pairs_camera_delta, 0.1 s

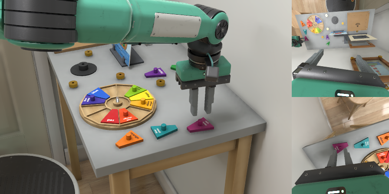R 127 27 933, 3 84 54, -97 15 -18, 23. L -56 -573 1036, 2 84 54, -13 -53 84, 110. Camera 1383, -2 -84 -54

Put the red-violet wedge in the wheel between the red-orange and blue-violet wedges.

R: position x=+0 y=+1 z=+1 | L: position x=+0 y=+0 z=+0 rotation rx=+0.0 ry=+0.0 rz=-0.1
